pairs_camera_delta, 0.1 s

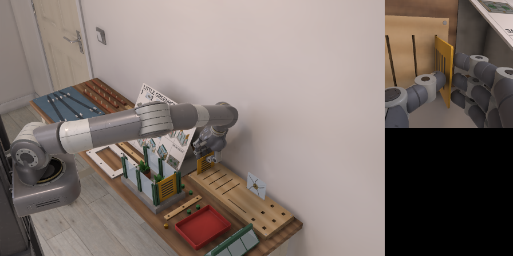R 62 118 1762, -21 60 77, -59 -70 39, 7, tips 0 -17 175, 30 13 178, 0 14 178, -30 14 178. Camera 2026, -2 -82 -57

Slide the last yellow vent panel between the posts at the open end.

position x=+0 y=+0 z=+0 rotation rx=+0.0 ry=+0.1 rz=+0.0 grip=-7 thumb thumb_x=+0 thumb_y=+4 thumb_z=+0 index index_x=+0 index_y=-5 index_z=+0 middle middle_x=+0 middle_y=-4 middle_z=+0 ring ring_x=+0 ring_y=-4 ring_z=+0
